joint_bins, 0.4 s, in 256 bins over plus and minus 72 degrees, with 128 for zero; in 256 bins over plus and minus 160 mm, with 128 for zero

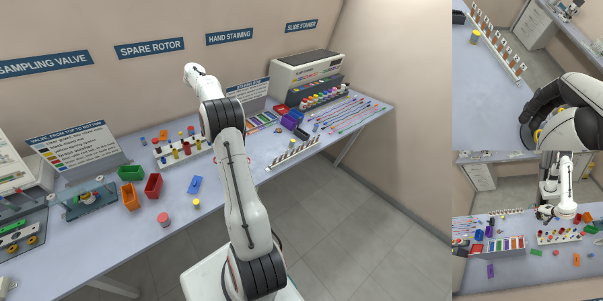R joints 14 42 60 -75 138 87, 602 -234 153, -1 1 -100, -91 -41 1, 49, tips 21 31 177, 34 101 178, 9 102 178, -14 57 94, -31 56 85. Torso joints 433. Base. Head -32 45. Camera 12 113 702, 60 -37 -70, -52 -85 0

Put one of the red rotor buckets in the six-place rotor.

125 128 130 132 106 120 93 128 128 128 128 128 128 128 128 128 128 128 128 128 128 128 128 128 128 128 128 128
